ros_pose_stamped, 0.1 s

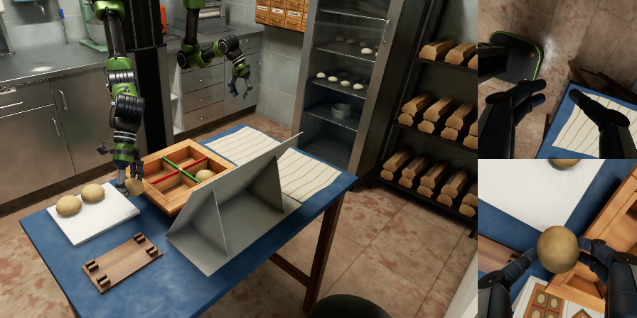R 643 -508 110, -2 2 -100, -59 80 3, 52, tips 0 -34 145, 12 35 146, -12 35 146. L 371 232 129, 0 0 -100, 97 26 0, 32, tips 0 25 146, 12 -24 146, -12 -24 146. Base. Camera 1427 -855 731, -58 61 -54, 70 71 3
right_pose: {position: {x: 0.6425, y: -0.5080, z: 0.1100}, orientation: {x: 0.313, y: -0.950, z: -0.015, w: 0.005}}
right_gripper: {position: 0.0523}
right_thumb: {thumb_x: 0.0000, thumb_y: -0.0342, thumb_z: 0.1452}
right_index: {index_x: 0.0115, index_y: 0.0351, index_z: 0.1464}
right_middle: {middle_x: -0.0115, middle_y: 0.0353, middle_z: 0.1463}
left_pose: {position: {x: 0.3715, y: 0.2319, z: 0.1288}, orientation: {x: -0.608, y: -0.794, z: 0.001, w: 0.001}}
left_gripper: {position: 0.0318}
left_thumb: {thumb_x: 0.0000, thumb_y: 0.0249, thumb_z: 0.1457}
left_index: {index_x: 0.0115, index_y: -0.0240, index_z: 0.1464}
left_middle: {middle_x: -0.0115, middle_y: -0.0240, middle_z: 0.1464}
base: {forward: 0.0000, left: 0.0000, turn_left: 0.000}

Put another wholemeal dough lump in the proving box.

right_pose: {position: {x: 0.6602, y: -0.4369, z: 0.1099}, orientation: {x: 0.334, y: -0.943, z: -0.015, w: 0.006}}
right_gripper: {position: 0.0373}
right_thumb: {thumb_x: 0.0000, thumb_y: -0.0259, thumb_z: 0.1440}
right_index: {index_x: 0.0115, index_y: 0.0280, index_z: 0.1453}
right_middle: {middle_x: -0.0115, middle_y: 0.0286, middle_z: 0.1453}
left_pose: {position: {x: 0.3714, y: 0.2320, z: 0.1287}, orientation: {x: -0.608, y: -0.794, z: 0.002, w: 0.000}}
left_gripper: {position: 0.0316}
left_thumb: {thumb_x: 0.0000, thumb_y: 0.0250, thumb_z: 0.1459}
left_index: {index_x: 0.0115, index_y: -0.0241, index_z: 0.1471}
left_middle: {middle_x: -0.0115, middle_y: -0.0241, middle_z: 0.1471}
base: {forward: 0.0000, left: -0.0002, turn_left: 0.000}
